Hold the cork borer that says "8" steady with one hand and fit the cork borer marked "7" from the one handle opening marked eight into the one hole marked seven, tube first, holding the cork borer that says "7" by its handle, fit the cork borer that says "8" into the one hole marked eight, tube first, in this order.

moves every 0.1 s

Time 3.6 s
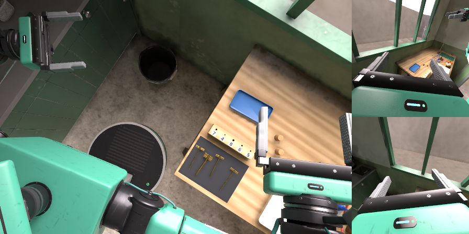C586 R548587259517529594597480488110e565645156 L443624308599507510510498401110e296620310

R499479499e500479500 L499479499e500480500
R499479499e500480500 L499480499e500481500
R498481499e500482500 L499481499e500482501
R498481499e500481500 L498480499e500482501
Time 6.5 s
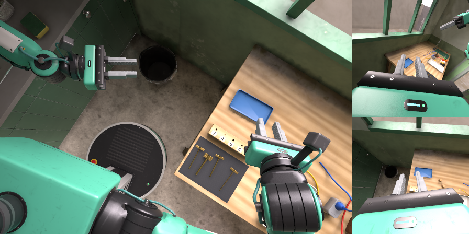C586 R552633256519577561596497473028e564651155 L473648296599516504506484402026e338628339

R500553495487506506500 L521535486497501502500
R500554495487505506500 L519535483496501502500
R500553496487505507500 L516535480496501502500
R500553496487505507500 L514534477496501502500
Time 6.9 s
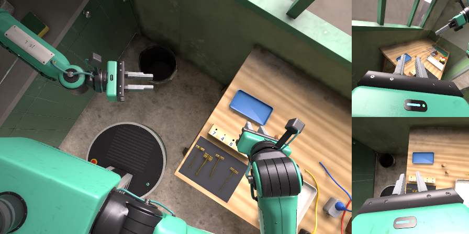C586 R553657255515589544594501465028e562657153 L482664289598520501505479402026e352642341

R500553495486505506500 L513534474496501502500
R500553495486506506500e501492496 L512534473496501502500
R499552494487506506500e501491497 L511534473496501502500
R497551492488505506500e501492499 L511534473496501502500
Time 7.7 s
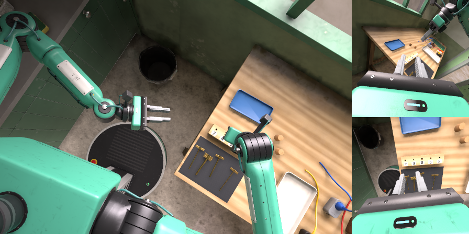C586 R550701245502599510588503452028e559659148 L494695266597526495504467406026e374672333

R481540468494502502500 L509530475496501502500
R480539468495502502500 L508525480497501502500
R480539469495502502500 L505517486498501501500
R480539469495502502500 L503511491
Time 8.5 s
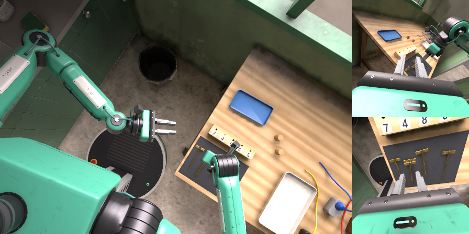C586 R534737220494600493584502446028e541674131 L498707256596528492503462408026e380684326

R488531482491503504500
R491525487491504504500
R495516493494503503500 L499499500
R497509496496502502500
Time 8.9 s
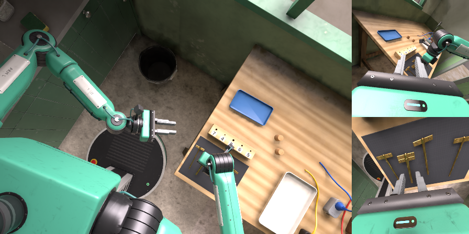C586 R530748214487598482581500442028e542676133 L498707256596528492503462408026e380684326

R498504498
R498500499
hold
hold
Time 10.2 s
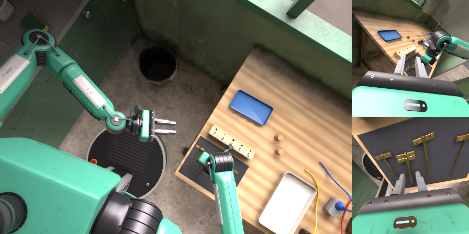C586 R529749214486597481581500441028e542676133 L498707256596528492503462408026e380684326

R498504499
R498504499
R498503499
R497503499
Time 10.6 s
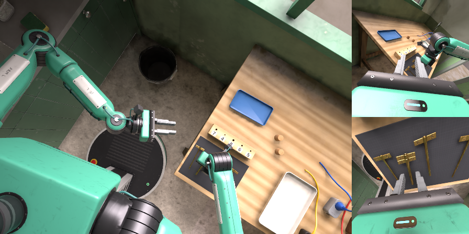C586 R529751213486597481581500441028e542677133 L498707256596528492503462408026e380684326

R497504499500500501500
R498504500
R499504500
R499503499
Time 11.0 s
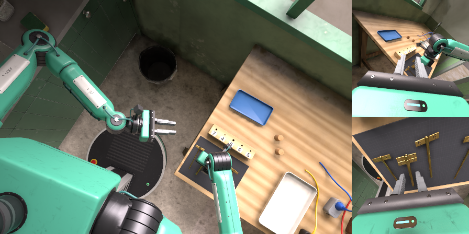C586 R529753214485597481581501441028e542678134 L498707256596528492503462408026e380684326

R499503499
R498504499
R498503500
hold
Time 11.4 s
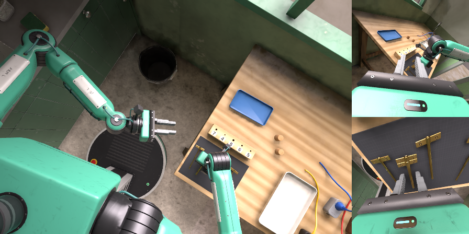C586 R528755213485597481581501441028e541679134 L498707256596528492503462408026e380684326

hold
hold
R499499499500500499472
hold
hold
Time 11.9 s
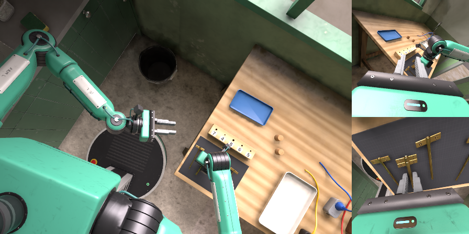C586 R528755213486597480581500441007e541679134 L498707256596528492503462408026e380684326

hold
hold
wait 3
R499497500
R499493500
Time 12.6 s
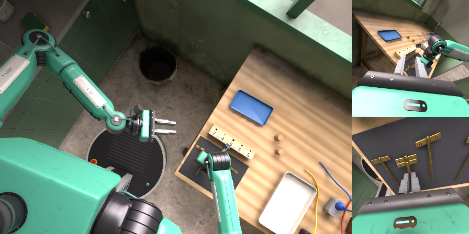C586 R528755214486597481581500441007e541679134 L498707256596528492503462408026e380684326

R500488500501499500500
R500484501503498499500
R501483503506497498500
R502484506509495496500
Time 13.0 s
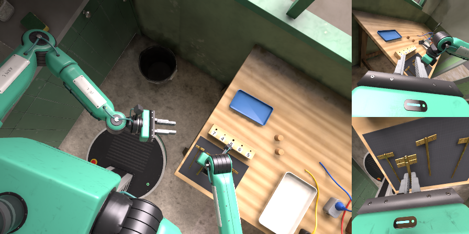C586 R529748215488598487583502444007e541676132 L498707256596528492503462408026e380684326

R503487508512494495500
R504491509514493494500
R504493510516493493500
R504493510516492493500
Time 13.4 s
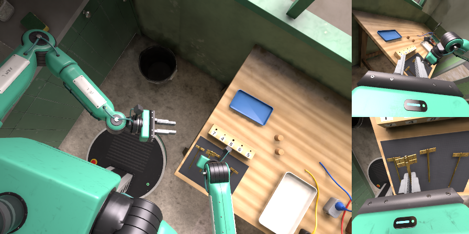C586 R531745219498600507589505454007e535674124 L498707256596528492503462408026e380684326

R504492510516492493500e472506479 L501500499
R504492511516492493500e460519479 L507501497498501501500
R504492510516492493500e451527481 L517503494496501503500
R504492510516492494500e455522484 L527505491494502504500
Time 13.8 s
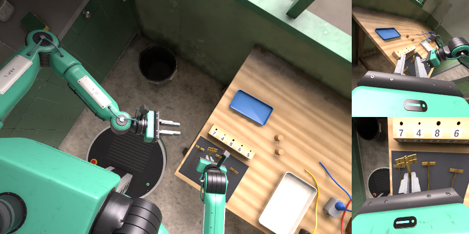C586 R533741224505595531594506467007e519681116 L504708255595530489503458409026e384683325

R503492510516493494500e455521488 L537508489491503505500
R503491510516493493500e452523492 L545510488489503506500
R503491510516493493500e458518494 L546512486489503506500
R502492508514493495500e470510496 L541513485491503505500
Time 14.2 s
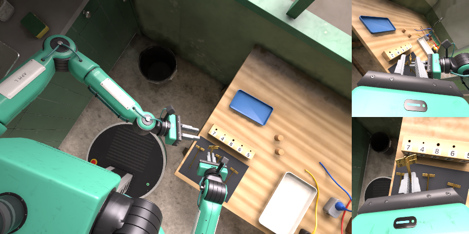C586 R535738229509585552598503478007e500689112 L523714249591536480503445416026e400681320

R501494506510495496500e477509499 L533514485493502504500
R499495504507497497500e482509501 L525514487496501503500
R499497503504498498500e489507501 L515512490498501502500
R499498501 L507509493
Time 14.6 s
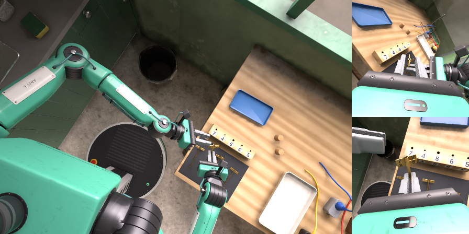C586 R536737230510579560599501483007e492693112 L533719244589538476504440420026e411681313

R499498500501500500500 L502505496
hold
L499499499
L499499499
hold
L499500498
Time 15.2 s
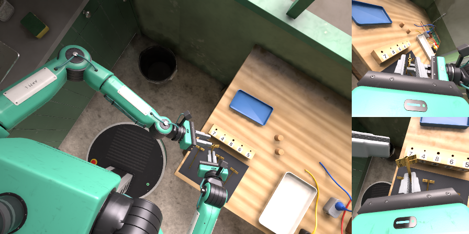C586 R536736230510579561598501483007e491693112 L533720243589538476504441420026e412682311

L500501497500499500500
L502503495500498501500
L504505493500497501500
L504507492499497501500
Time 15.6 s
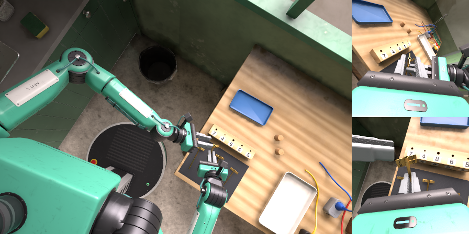C586 R536736230510579561598501483007e491693112 L535722241589539478507441420026e413684309

L504507493499498501500
L503506495
L501504496
L500501498
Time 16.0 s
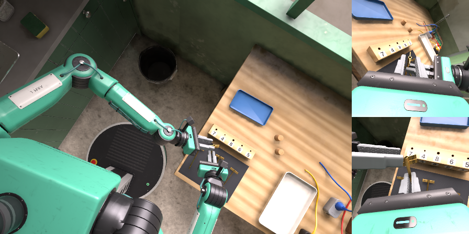C586 R536736230510579561598501483007e491693112 L536725239589540479509440421026e415687306

hold
hold
L499499500500500500474
hold
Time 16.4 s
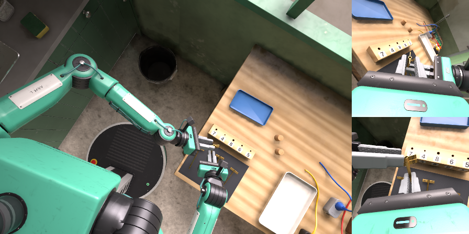C586 R536736230510579561598501483007e491693112 L537725239589540479509440421011e415686306

hold
hold
hold
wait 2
L499497501
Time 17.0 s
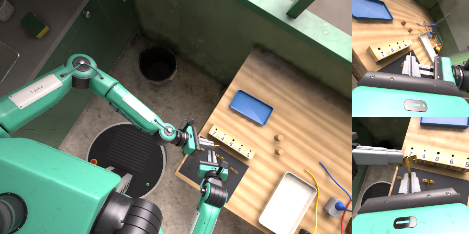C586 R536736230510579561598501483007e491693112 L537725239589540479509440421001e415686306

L499493504
L500487508
L501483512
L501478516
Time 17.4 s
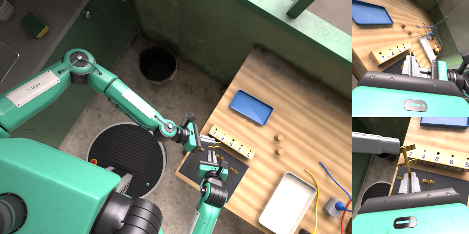C586 R536736230510579561598501483007e491693112 L537720243589540479509440421002e415682308

L502475518
L502474518
L502474518
L502474518
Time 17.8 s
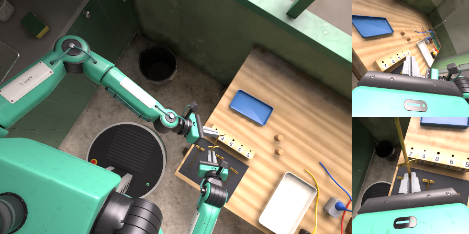C586 R536736230510579561598501483007e491693112 L539710250589540479509440421002e415671315

L502475518
L503478520501500500500
L504483521502500500500
L505490518504501499500
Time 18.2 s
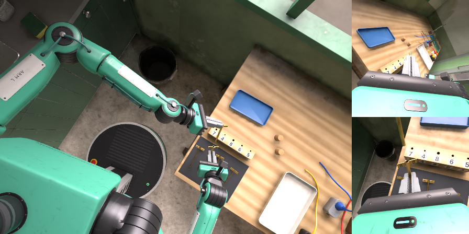C586 R536736230510579561598501483007e491693112 L541701260589540480508441419001e415659319

L505497512507503498500
L503503505511504496500
L502506499514505495500
L500509495516505495500
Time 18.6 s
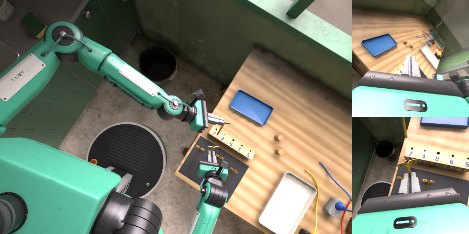C586 R536736230510579561598501483007e491693112 L543703262590538481500456410001e416657319

L500510492517505495500
L499510491517505495500
L499510491516506495500
L499510492516506495500
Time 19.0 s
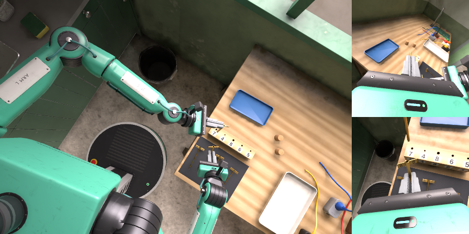C586 R536736230510579561598501483007e491693112 L543708258592536483489480403001e418660316

L500511492515505495500
L499513493513504496500
L499515495510503497500
L499515497506502498500
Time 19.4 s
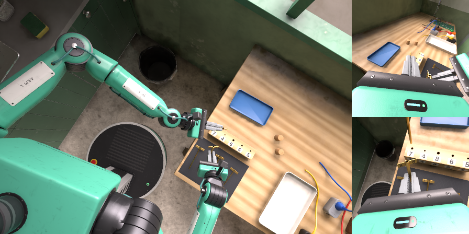C586 R536736230510579561598501483007e491693112 L544714256593534484483498401001e419664314

L499515498
L498511499
L498507499
hold
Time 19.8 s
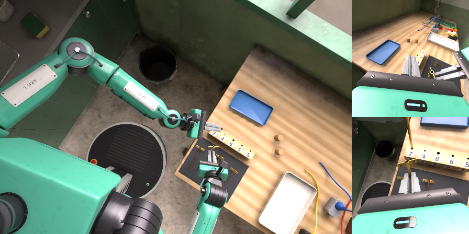C586 R536736230510579561598501483007e491693112 L544719256593534484483499401001e419669312

hold
L499499499
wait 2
L499501500501500500500
L499503500
L499504500
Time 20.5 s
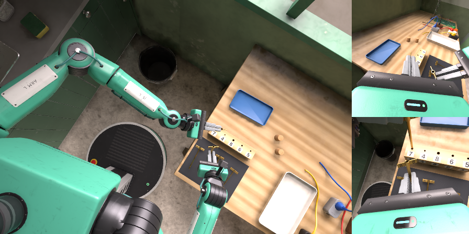C586 R536736230510579561598501483007e491693112 L544720256593534484483500401001e419670312

L499504500
L499505500
L499505500
L499504500
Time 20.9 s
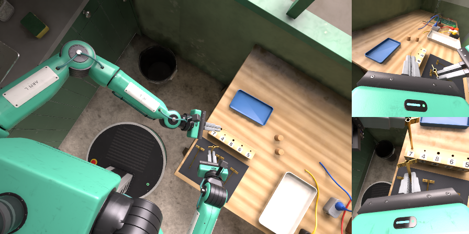C586 R536736230510579561598501483007e491693112 L544722256593534484483500401001e419672311

L499504499
L498504499
L498504499
L499504500
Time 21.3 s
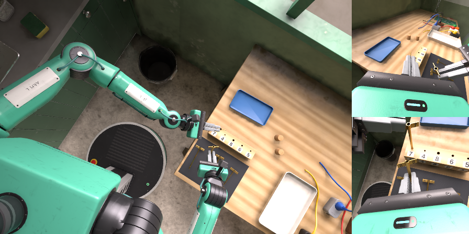C586 R536736230510579561598501483007e491693112 L544725256593534484483500401001e418674310

L499504500
L499504499
L499504499
L499504499
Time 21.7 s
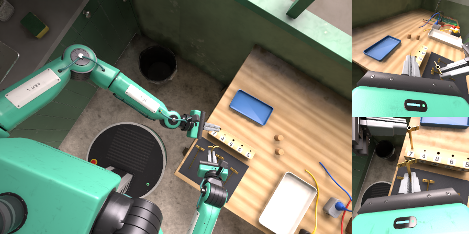C586 R536736230510579561598501483007e491693112 L544727256593534484483500401001e418676310

L498504500
L498502500
L499500500
hold
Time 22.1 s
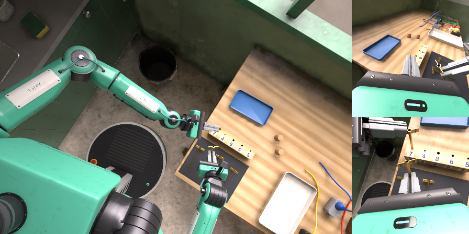C586 R535736230510579561598501483007e491693112 L544728256593534484483500401001e417678309

hold
L499500499500500501518
hold
L499500500500500500500
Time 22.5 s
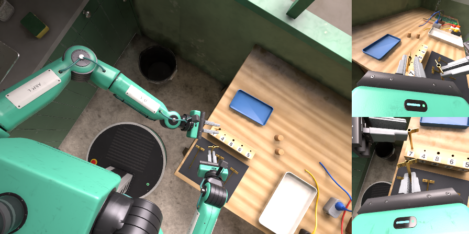C586 R536737230510579561598501483007e491693112 L544729255592535484483500401019e418677309

hold
L497498500
L494496500
R500499500 L488493501
